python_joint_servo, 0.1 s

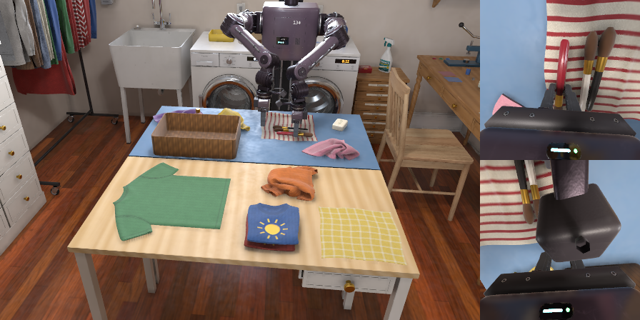R joints 101 12 -122 66 -66 21 56, 590 -104 72, 0 0 -100, 100 0 0, 31. L joints 94 0 -125 53 -64 23 54, 598 50 26, 0 0 -100, -100 6 0, 19. Torso joints 704. Base. Camera 2268 -43 870, -85 -8 -51, -10 99 0
right.servo_j([1.768, 0.206, -2.134, 1.158, -1.157, 0.375, 0.975])
right.gripper.move(0.031)
left.servo_j([1.645, 0.005, -2.173, 0.925, -1.110, 0.405, 0.939])
left.gripper.move(0.019)
torso.move(0.704)
base.move(0.000, 0.000, 0.000)

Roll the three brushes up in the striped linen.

left.servo_j([1.674, 0.021, -2.155, 0.964, -1.133, 0.404, 0.948])
left.gripper.move(0.016)
